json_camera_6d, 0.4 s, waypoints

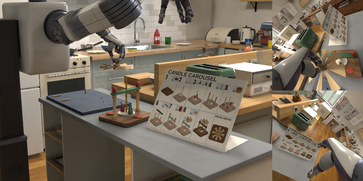R 137 -263 1372, 0 97 23, 80 -14 59, 96, tips 15 -12 123, 21 106 124, 4 106 125, -13 107 122, -28 104 102. L -98 -154 1876, 1 98 20, -100 0 9, 6, tips 15 -34 124, 24 -56 125, 6 -55 125, -10 -43 56, -22 -42 51. Base. Camera 563, 0 -97 -23
{"right": {"position": [0.137, -0.263, 1.372], "rotation": [-0.604, -0.180, 0.776, 0.797, -0.138, 0.588], "gripper": 0.096, "thumb": [0.015, -0.012, 0.123], "index": [0.021, 0.106, 0.124], "middle": [0.004, 0.106, 0.125], "ring": [-0.013, 0.107, 0.122], "little": [-0.028, 0.104, 0.102]}, "left": {"position": [-0.098, -0.154, 1.876], "rotation": [-0.085, 0.203, -0.975, -0.996, -0.005, 0.086], "gripper": 0.006, "thumb": [0.015, -0.034, 0.124], "index": [0.024, -0.056, 0.125], "middle": [0.006, -0.055, 0.125], "ring": [-0.010, -0.043, 0.056], "little": [-0.022, -0.042, 0.051]}, "base": [0.000, 0.000, 0.000]}

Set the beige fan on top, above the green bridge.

{"right": {"position": [0.137, -0.263, 1.371], "rotation": [-0.604, -0.182, 0.776, 0.797, -0.139, 0.588], "gripper": 0.096, "thumb": [0.015, -0.012, 0.123], "index": [0.021, 0.106, 0.124], "middle": [0.004, 0.106, 0.125], "ring": [-0.013, 0.107, 0.122], "little": [-0.028, 0.104, 0.102]}, "left": {"position": [-0.054, -0.133, 1.800], "rotation": [-0.060, 0.198, -0.978, -0.998, 0.013, 0.063], "gripper": 0.000, "thumb": [0.016, -0.049, 0.119], "index": [0.022, -0.047, 0.122], "middle": [0.006, -0.048, 0.122], "ring": [-0.010, -0.043, 0.056], "little": [-0.022, -0.042, 0.050]}, "base": [0.000, 0.000, 0.000]}
